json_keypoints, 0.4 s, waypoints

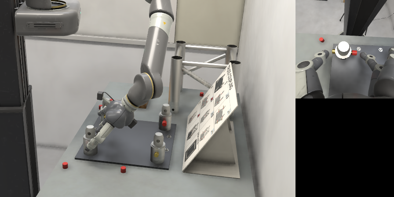R 221 -202 71, -62 18 -76, 26 96 1, 96, tips 0 -61 176, 30 125 156, 0 59 178, -30 125 157. Base. Camera 237 -1446 775, 12 91 -41, 99 -11 4
{"arm": {"points": [295.1, -223.5, 162.8, 205.5, -258.1, 70.3, 236.2, -145.9, 71.7], "thumb": [0.0, -60.9, 175.6], "index": [30.3, 125.0, 156.5], "middle": [0.0, 58.8, 178.4], "ring": [-30.3, 124.5, 156.9]}, "base": [0.0, 0.0, 0.000]}

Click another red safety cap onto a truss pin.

{"arm": {"points": [282.7, -220.6, 147.7, 193.3, -255.5, 55.1, 223.8, -143.2, 56.4], "thumb": [0.0, -61.1, 176.3], "index": [30.3, 124.9, 156.8], "middle": [0.0, 59.1, 178.4], "ring": [-30.3, 124.4, 157.0]}, "base": [0.7, 0.0, -0.001]}
